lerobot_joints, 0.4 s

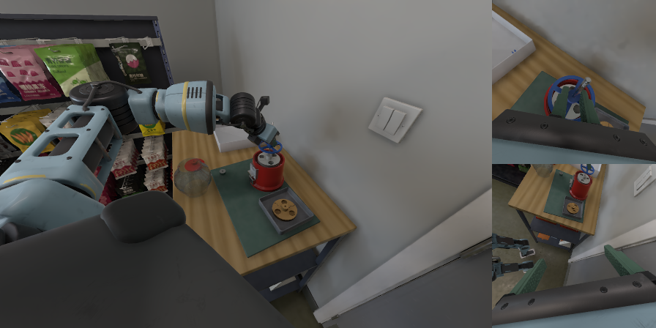R joints 43 131 14 142 -29 42 -50, 309 -193 1215, 38 50 -78, 92 -11 38, 110. L joints 128 59 -108 106 -114 53 50, 617 309 1043, 66 -8 -75, -12 -99 0, 21. Torso joints 446. Base. Head 39 40. Camera 156 54 1370, 60 48 -64, 63 -78 0
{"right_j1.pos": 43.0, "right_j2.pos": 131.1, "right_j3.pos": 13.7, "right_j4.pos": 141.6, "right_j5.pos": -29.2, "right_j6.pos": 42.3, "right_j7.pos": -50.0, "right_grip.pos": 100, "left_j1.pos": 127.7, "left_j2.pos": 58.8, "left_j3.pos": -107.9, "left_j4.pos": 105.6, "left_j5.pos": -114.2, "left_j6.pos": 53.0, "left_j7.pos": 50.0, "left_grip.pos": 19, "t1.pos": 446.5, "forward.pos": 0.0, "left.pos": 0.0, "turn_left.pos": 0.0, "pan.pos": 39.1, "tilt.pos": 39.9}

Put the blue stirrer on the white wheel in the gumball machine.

{"right_j1.pos": 43.1, "right_j2.pos": 131.1, "right_j3.pos": 13.7, "right_j4.pos": 141.6, "right_j5.pos": -29.2, "right_j6.pos": 42.3, "right_j7.pos": -50.0, "right_grip.pos": 100, "left_j1.pos": 123.2, "left_j2.pos": 58.8, "left_j3.pos": -108.4, "left_j4.pos": 105.6, "left_j5.pos": -119.4, "left_j6.pos": 50.0, "left_j7.pos": 53.1, "left_grip.pos": 0, "t1.pos": 446.4, "forward.pos": 0.1, "left.pos": 0.0, "turn_left.pos": 0.0, "pan.pos": 38.9, "tilt.pos": 40.0}
